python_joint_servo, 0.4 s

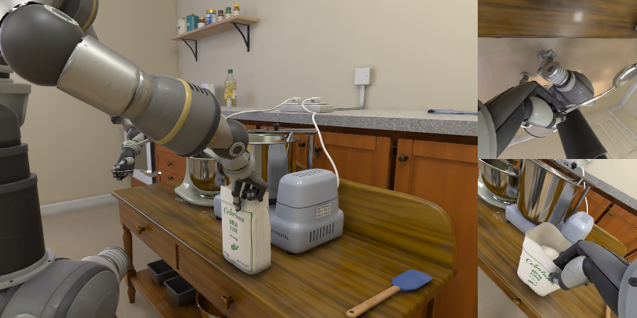R joints 65 13 -89 57 92 -33 -21, 578 67 169, -21 15 -97, 57 82 0, 0, tips 13 33 103, 20 44 105, 5 43 104, -8 34 51, -17 34 46. L joints -42 65 -8 94 -50 54 -140, 158 308 188, -5 -100 0, 0 0 100, 0, tips 13 -34 104, 22 -43 105, 4 -44 104, -9 -36 47, -18 -36 43. Torso joints 250. Camera 661 -622 408, -12 98 -18, 99 12 -1
right.servo_j([1.128, 0.220, -1.556, 0.993, 1.612, -0.569, -0.362])
right.gripper.move(0.000)
right.move_thumb(0.013, 0.033, 0.103)
right.move_index(0.020, 0.044, 0.105)
right.move_middle(0.005, 0.043, 0.104)
right.move_ring(-0.008, 0.034, 0.051)
right.move_little(-0.017, 0.034, 0.046)
left.servo_j([-0.739, 1.129, -0.146, 1.634, -0.879, 0.949, -2.440])
left.gripper.move(0.000)
left.move_thumb(0.013, -0.034, 0.104)
left.move_index(0.022, -0.043, 0.105)
left.move_middle(0.004, -0.044, 0.104)
left.move_ring(-0.009, -0.036, 0.047)
left.move_little(-0.018, -0.036, 0.043)
torso.move(0.250)

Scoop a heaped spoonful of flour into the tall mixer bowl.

right.servo_j([1.132, 0.189, -1.535, 0.957, 1.642, -0.620, -0.491])
right.move_thumb(0.015, 0.048, 0.097)
right.move_index(0.018, 0.036, 0.102)
right.move_middle(0.004, 0.037, 0.101)
right.move_ring(-0.008, 0.035, 0.048)
right.move_little(-0.018, 0.035, 0.043)
left.servo_j([-0.742, 1.129, -0.144, 1.636, -0.878, 0.948, -2.442])
left.move_thumb(0.016, -0.056, 0.093)
left.move_index(0.016, -0.029, 0.099)
left.move_middle(0.004, -0.037, 0.101)
left.move_ring(-0.009, -0.035, 0.047)
left.move_little(-0.018, -0.035, 0.043)
